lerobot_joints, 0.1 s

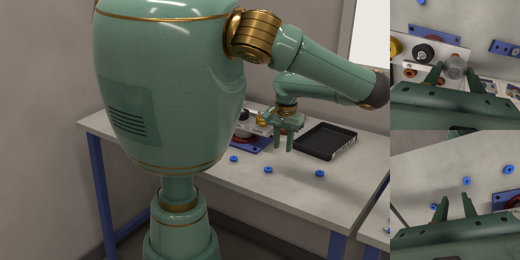R joints 53 50 -90 122 81 -94 104, 297 -195 111, 0 0 -100, 0 100 0, 32. L joints 72 31 -92 98 100 -97 99, 423 123 170, 0 0 -100, 0 100 0, 56. Torso joints 500. Base. Camera -816 -722 798, 70 55 -46, 61 -79 -3
{"right_j1.pos": 53.3, "right_j2.pos": 49.6, "right_j3.pos": -90.2, "right_j4.pos": 121.6, "right_j5.pos": 81.4, "right_j6.pos": -94.3, "right_j7.pos": 103.9, "right_grip.pos": 29, "left_j1.pos": 71.5, "left_j2.pos": 30.8, "left_j3.pos": -91.6, "left_j4.pos": 98.1, "left_j5.pos": 100.5, "left_j6.pos": -97.3, "left_j7.pos": 98.6, "left_grip.pos": 51, "t1.pos": 500.5, "forward.pos": 0.0, "left.pos": 0.0, "turn_left.pos": 0.0}

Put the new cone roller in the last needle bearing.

{"right_j1.pos": 53.3, "right_j2.pos": 49.6, "right_j3.pos": -90.2, "right_j4.pos": 121.7, "right_j5.pos": 81.3, "right_j6.pos": -94.3, "right_j7.pos": 104.0, "right_grip.pos": 29, "left_j1.pos": 70.9, "left_j2.pos": 30.6, "left_j3.pos": -91.7, "left_j4.pos": 97.6, "left_j5.pos": 99.7, "left_j6.pos": -96.8, "left_j7.pos": 98.1, "left_grip.pos": 41, "t1.pos": 500.5, "forward.pos": 0.0, "left.pos": 0.0, "turn_left.pos": 0.0}
